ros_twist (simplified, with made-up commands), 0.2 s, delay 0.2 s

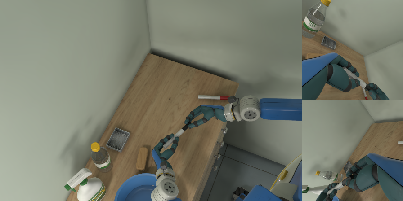R 501 -10 972, 19 98 -9, 84 -21 -50, 5, tips 15 37 124, 24 55 126, 5 57 125. L 505 75 971, 14 -99 -8, -86 -17 49, 5, tips 15 -35 124, 24 -54 126, 7 -56 125. Base. Camera 119 457 2247, 38 -30 -87, -71 -70 -7

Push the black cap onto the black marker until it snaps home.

right_twist: {linear: {x: -0.001, y: 0.030, z: -0.004}, angular: {x: 0.00, y: 0.00, z: 0.00}}
right_gripper: {position: 0.000}
right_thumb: {thumb_x: 0.000, thumb_y: 0.000, thumb_z: 0.000}
right_index: {index_x: 0.000, index_y: 0.000, index_z: 0.000}
right_middle: {middle_x: 0.000, middle_y: 0.000, middle_z: 0.000}
left_twist: {linear: {x: 0.000, y: 0.000, z: 0.000}, angular: {x: 0.00, y: 0.00, z: 0.00}}
left_gripper: {position: 0.000}
left_thumb: {thumb_x: 0.000, thumb_y: 0.000, thumb_z: 0.000}
left_index: {index_x: 0.000, index_y: 0.000, index_z: 0.000}
left_middle: {middle_x: 0.000, middle_y: 0.000, middle_z: 0.000}
cmd_vel: {linear: {x: 0.000, y: 0.000}, angular: {z: 0.00}}
